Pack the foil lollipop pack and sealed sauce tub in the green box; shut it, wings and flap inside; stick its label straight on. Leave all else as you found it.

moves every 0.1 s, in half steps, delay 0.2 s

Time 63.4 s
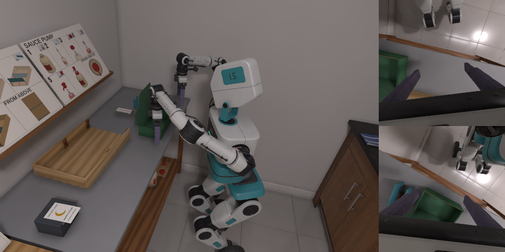C534 R498692599500600500514500401128e559644639 L469706520500600500514500401128e511652459

hold
R500496500 L500496500
R500484500e500484500 L500484500e500484500
R500470500e500468500 L500470500e500468500
R500458500e500460500 L500458500e500460500
R500450500e501456497 L500450500e501458502
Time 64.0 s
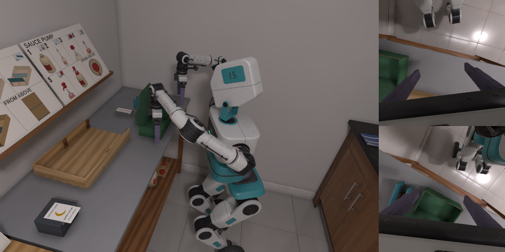C534 R498688599500600500514500401128e559640639 L469702520500600500514500401128e511649459

R500450500e501456497 L500450500e501456502
R500458500e500458500 L500458500e500458500
R500460500e500460500 L500460500e500458500
R500462500e500460500 L500460500e500460500
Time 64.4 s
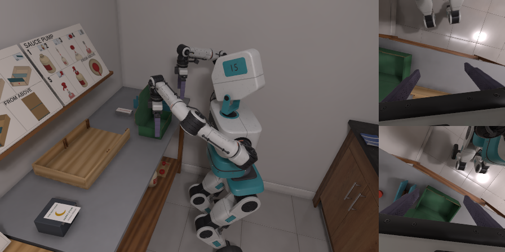C534 R498677599500600500514500401128e559631638 L469692520500600500514500401128e512639460

R500460500e500460500 L500460500e500460500
R500460500e500460500 L500460500e500460500
R500462500e500460500 L500462500e500460500
R500466500e501462502 L500466500e499462498
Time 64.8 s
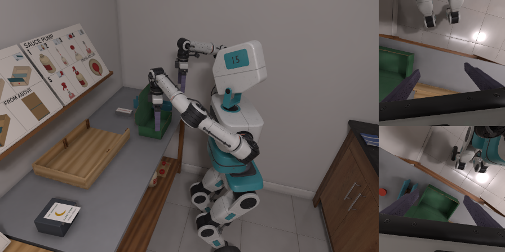C534 R498668599500600500514500401128e559622638 L469683520500600500514500401128e512630460

R500474500e500466504 L500474500e498464496
R500486500e500480504 L500486500e498480496
hold
hold
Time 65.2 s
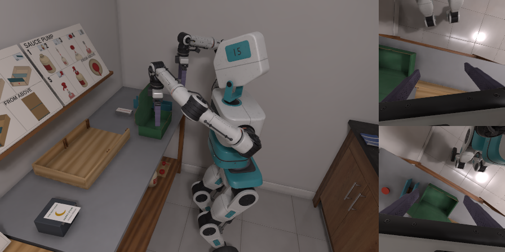C534 R499663599500600500514500401128e559615639 L469677520500600500514500401128e511623459

hold
hold
L500500500
L497502499
L496504495496498502500
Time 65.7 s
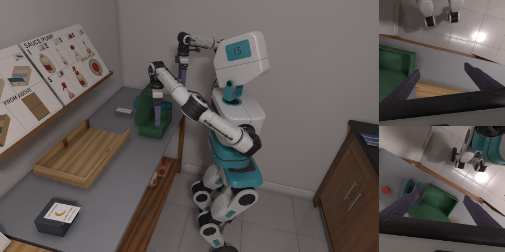C534 R498663599500600500514500401128e559615639 L469677520500600500514500401128e511623459

L494508492494498505500
L490512487493498508500
L482516480489494509500
L478520475484494514500e498504501
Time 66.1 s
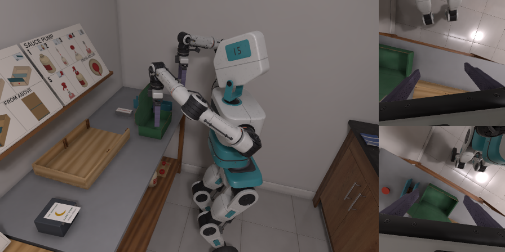C534 R498663599500600500514500401128e559615639 L468679518497600496515497401128e511623459

L477522473482494517500e497504499
R500500500 L472524469481494520500e498502501
L466524465480494523500e500502500
L463522462479494527500e499502498
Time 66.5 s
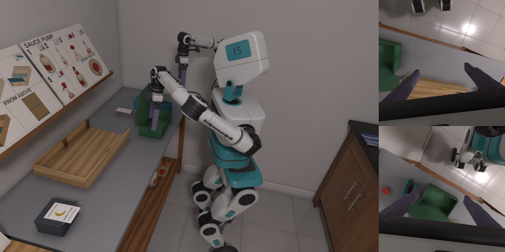C534 R498663599500600500514500401128e559615639 L462684512485597482521486403128e511624459

L460518461477496531500e499502498
L456514463478498534500e498502501
L452510467479502536500e499502498
L448502473480510538500e498502496
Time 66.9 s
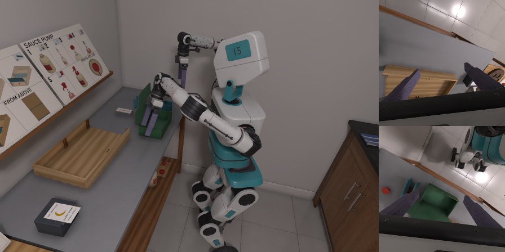C534 R498663599500600500514500401128e559615639 L453688504464587466529476407128e511624459

L443498482481518540500e500500491
L441494492483528539500e501498488
L442488507483540534500
L445484523479550532500
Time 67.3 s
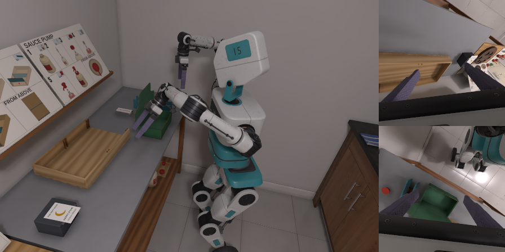C534 R498663599500600500514500401128e559615639 L441688499436567461525470408128e511624458

L453484537476560529500
L465488553471572522500e511492462
L482490566464582517500e516490453
L500490572458586513500e520490447
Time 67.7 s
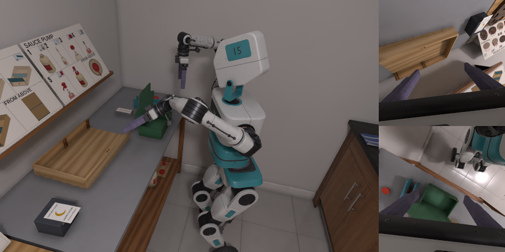C534 R498663599500600500514500401128e559615639 L430685507412546487490455411128e512623451

L515490570455586512500
L527486564452584515500
L540482563453582522500
L552476566458582528500e520504447
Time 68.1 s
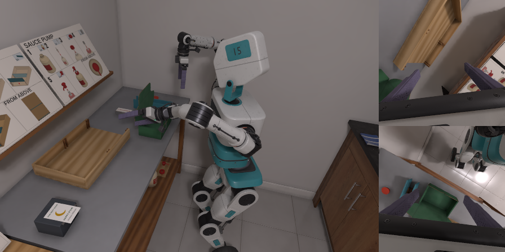C534 R498663599500600500514500401128e559615639 L433683523414540531450427454128e517621440

L561468565462582533500e515512447
L566462558467580537500e515514451
L571462549469578543500e513516457
L575470534470576545500
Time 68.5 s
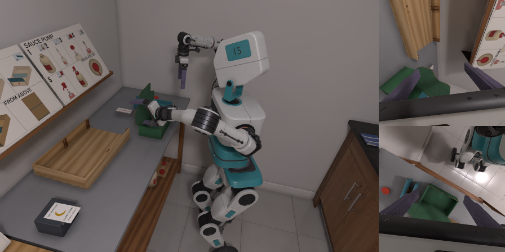C534 R498663598500600500514500401128e559615639 L446677537436536567460409511128e521622430

L575484514468572546500
L572498493464570547500
L567514474463566548500
L558528454461562544500e512524464
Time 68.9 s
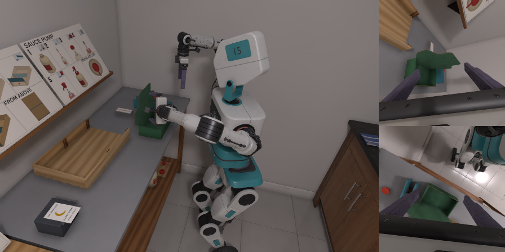C534 R498663599500600500514500401128e559615639 L463673540467540586510411545128e524624422

L549538438460558543500e510526465
L537546423458554539500e512522468
L529550410457550535500e514516474
L519550399455546532500e515514475
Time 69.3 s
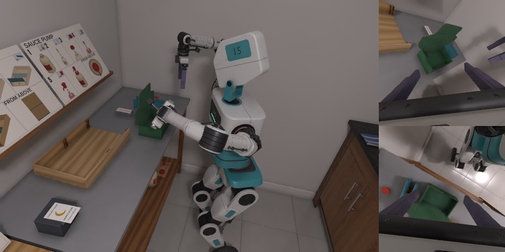C534 R498663598500600500514500401128e559615639 L474681527488559580559439553128e528629414

L512548393455542527500e514514478
L505544387455538523500e513512481
L502540385458536519500e511514482
L499534384458532515500e512512483
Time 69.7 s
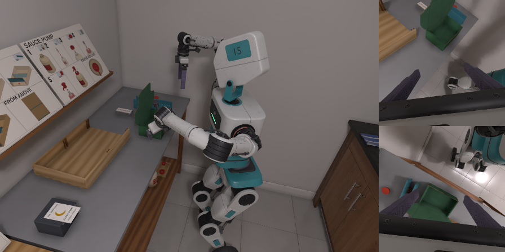C534 R498663599500600500514500401128e559615639 L477692503496581559586473543128e532632408

L497528384460526509500e511510486
L498520391462522509500e509510487
L499514397465520505500e509510487
L500510405468516502500e509506491
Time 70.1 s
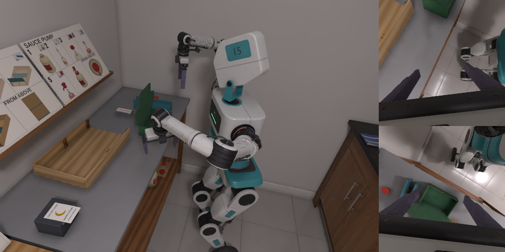C534 R498663599500600500514500401128e559615639 L477699477497594533596493528128e535635404

L500506414471512500500e507506492
L502500424476510500500e507506492
L503498435478508499500e507504492
L504498446482506499500
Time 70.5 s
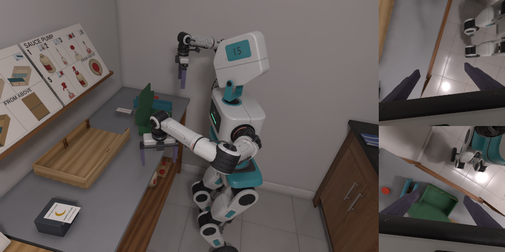C534 R498663599500600500514500401128e559615639 L478700457499599512598499518128e537637402

L502500457486506498500
L503500468490504498500
L502498481493502499500
hold
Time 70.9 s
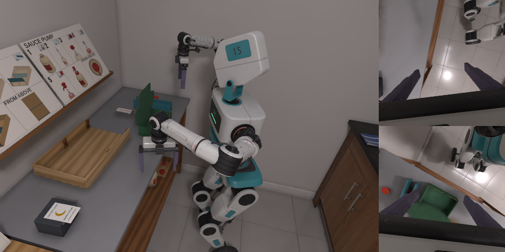C534 R498663599500600500514500401128e559615639 L478700447500600502599500514128e538638401

L500500500
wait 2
L500500500
R501500502500502500500
R500502504498504501500
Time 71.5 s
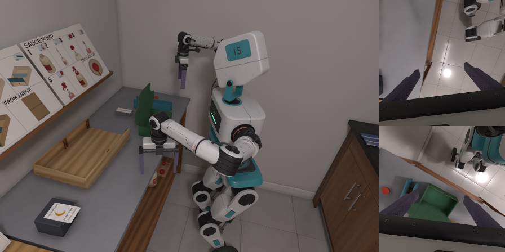C534 R498663599500600500514500401128e559615639 L479700446500600500599500514128e538638401

R500502509495508503500
R499504512490514502500
R499506516488518503500
R498508519486520502500
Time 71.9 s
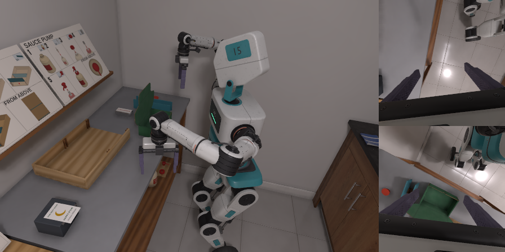C534 R498663600499600497509497400128e560618641 L479700446500600500599500514128e538638401

R496512520483522501500
R495516518481524502500
R494520516478526501500
R491524513477528497500
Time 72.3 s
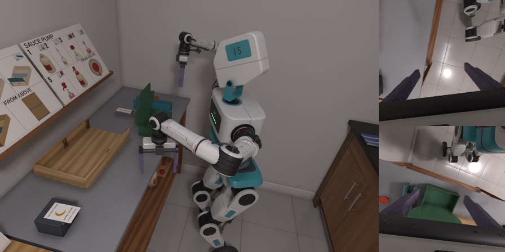C534 R498665604496599485493485401128e563627648 L479700446500600500599500514128e538638401

R487526506476528496500e496564530
R484530499475526494500e487572530
R481534491474522492500e479572525
R478534481473520490500e470572520
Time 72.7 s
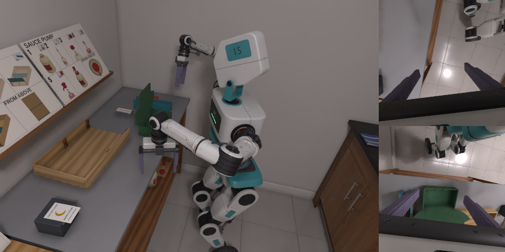C534 R495671606492594468472467410128e562642655 L479700446500600500599500514128e538638401

R475532470476518487500e459572517
R474530457478516486500e445568510
R472528445482512484500e438562504
R473524436486508484500
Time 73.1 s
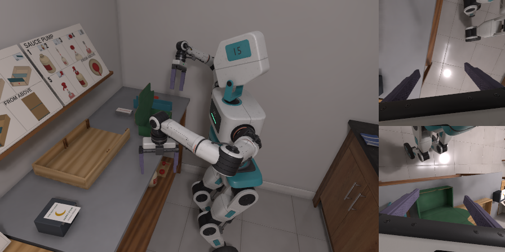C534 R490678601494587451456453423128e554658659 L479700446500600500599500514128e538638401

R474520428490504483500e422542489
R476516425494502483500e418528480 Le499504498
R479512421500502485500e419512478
R482508414507500486500e412496468 Le500502500
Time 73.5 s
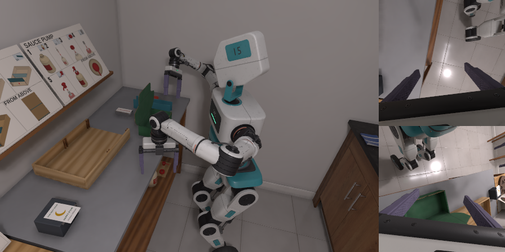C534 R484683586502582442445453431128e537667656 L479700446500600500599500514128e538638400

R486512421513498490500e420482464 Le500502500
R489514433516500492500e432474463
R491516442522502494500e439468462
R492518453525502497500e447458461
